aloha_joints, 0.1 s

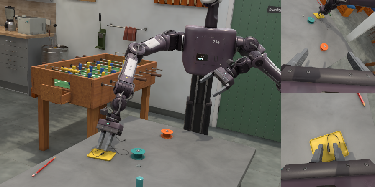R joints 79 38 -117 43 -32 -2 -54, 711 -460 38, 51 -20 -84, -35 -94 1, 28. L joints 27 47 -27 141 -67 -14 -76, 368 1 278, 28 -77 -57, -77 -53 35, 110. Torso joints 819. Base. Camera 2056 -169 688, -96 -10 -27, -12 99 7
[0.477, 0.828, -0.471, 2.459, -1.165, -0.253, -1.323, 1.00, 1.376, 0.668, -2.039, 0.758, -0.555, -0.042, -0.939, 0.26, 0.819, 0.000, 0.000, 0.000]

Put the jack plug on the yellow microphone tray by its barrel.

[0.476, 0.829, -0.470, 2.461, -1.165, -0.254, -1.322, 1.00, 1.486, 0.802, -2.029, 1.003, -0.630, -0.138, -0.925, 0.62, 0.819, 0.000, 0.000, 0.000]
